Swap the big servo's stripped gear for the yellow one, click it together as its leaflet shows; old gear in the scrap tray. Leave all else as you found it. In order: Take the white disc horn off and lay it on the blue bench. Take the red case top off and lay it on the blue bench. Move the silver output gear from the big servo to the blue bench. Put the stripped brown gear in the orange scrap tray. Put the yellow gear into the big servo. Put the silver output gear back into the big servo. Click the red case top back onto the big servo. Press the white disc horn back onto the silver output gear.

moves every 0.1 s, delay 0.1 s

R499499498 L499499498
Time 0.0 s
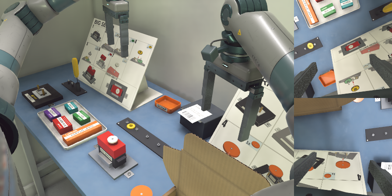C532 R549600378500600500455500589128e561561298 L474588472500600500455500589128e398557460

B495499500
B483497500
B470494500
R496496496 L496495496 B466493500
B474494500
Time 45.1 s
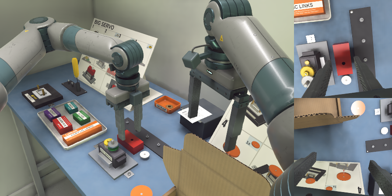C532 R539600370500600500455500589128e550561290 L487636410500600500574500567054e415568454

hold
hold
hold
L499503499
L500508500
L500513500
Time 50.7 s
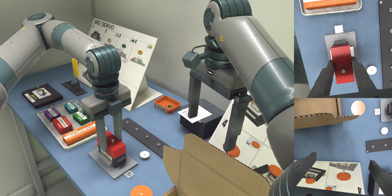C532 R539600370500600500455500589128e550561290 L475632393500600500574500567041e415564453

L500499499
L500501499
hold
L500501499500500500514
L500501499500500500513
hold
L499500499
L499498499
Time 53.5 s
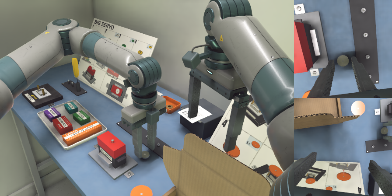C532 R539600370500600500455500589128e550561290 L500641396500600500574500567041e434567450

L500509499
L500510499
L499510498
L499507498
hold
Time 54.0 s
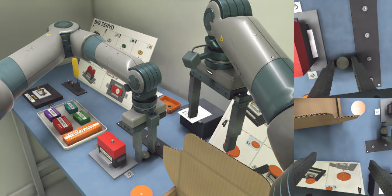C532 R539600370500600500455500589128e550561290 L500645396500600500574500567041e434569450

L500501499
hold
L500499499500500500493
hold
hold
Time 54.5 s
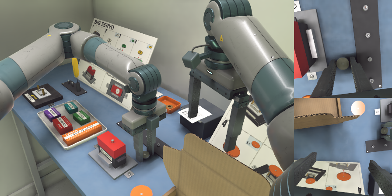C532 R539600370500600500455500589128e550561290 L500646396500600500574500567034e434570450

hold
L499499499501500500466
hold
hold
L500499499
L500496499
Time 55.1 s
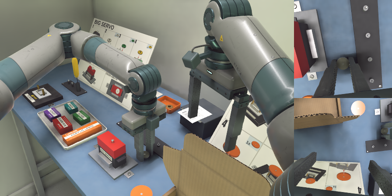C532 R539600370500600500455500589128e550561290 L500646396500600500574500567028e435570450

L500490499
L499478499
L496464498
L489452497e490475500
L480444494e485470500
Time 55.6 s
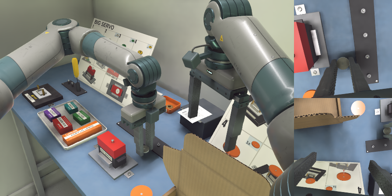C532 R539600370500600500455500589128e550561290 L499636396501600500574499567028e433565450

L467445491
L455453489
L450469488
L452488489
L464503491
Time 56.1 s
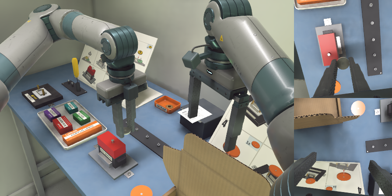C532 R539600370500600500455500589128e550561290 L484620393501600501574499567028e423557451

L478512494
L491512496
L497508497
L499503498
hold
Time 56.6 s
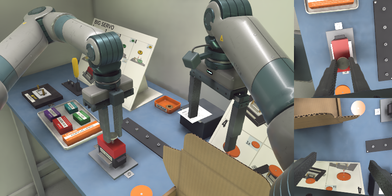C532 R539600370500600500455500589128e550561290 L477623391500600500574500567028e418559452

hold
hold
L500501499
L500503499
L500505499
L499507499
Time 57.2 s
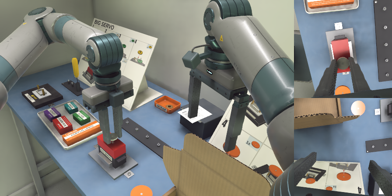C532 R539600370500600500455500589128e550561290 L477624391500600500574500567028e418559452

L499508499
L499507499
L500505499
hold
hold
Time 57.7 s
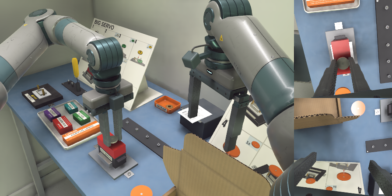C532 R539600369500600500455500589128e550561290 L476626391500600500574500567028e418561452

hold
L500501499
L500499499
L500498499
L500497499
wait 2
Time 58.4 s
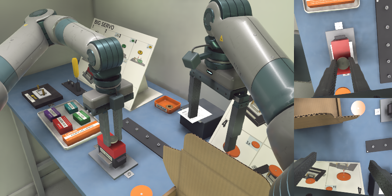C532 R539600370500600500455500589128e550561290 L477626391500600500574500567028e418561452

L500497499
hold
hold
hold
L500501499
L500503499
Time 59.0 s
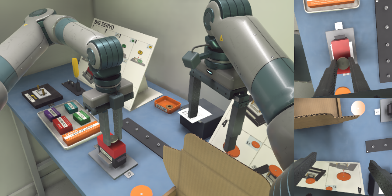C532 R539600370500600500455500589128e550561290 L477626391500600500574500567028e419560452

hold
L500502499500500500515
L500501499500500500513
hold
L499499499
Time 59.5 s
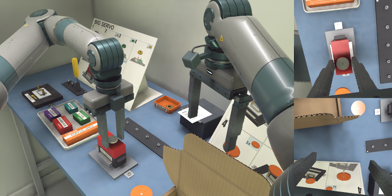C532 R539600370500600500455500589128e550561290 L477627391500600500574500567041e419561452

L499498499
L499494499e499495499
L499487499
L500476499
L500467498500500500534
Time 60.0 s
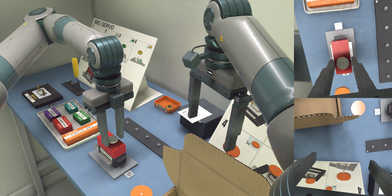C532 R539600370500600500455500589128e550561290 L477625391500600500574500567041e418560452

L500460498
L499459498
L499464499
L499473499
L499484499500500500500
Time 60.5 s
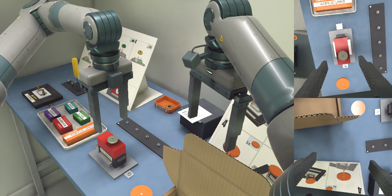C532 R539600370500600500455500589128e550561290 L477609391500600500574500567075e417552450

hold
hold
L500499499
hold
hold
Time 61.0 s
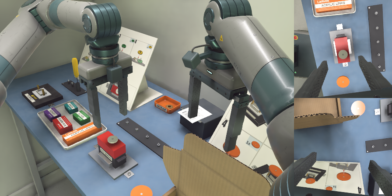C532 R539600370500600500455500589128e550561290 L477607391500600500574500567075e417551450

hold
hold
hold
hold
hold
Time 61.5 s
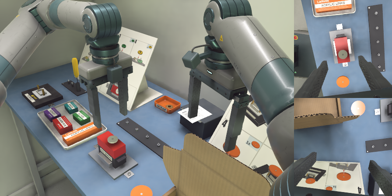C532 R539600370500600500455500589128e550561290 L477607391500600500574500567075e417551450

done
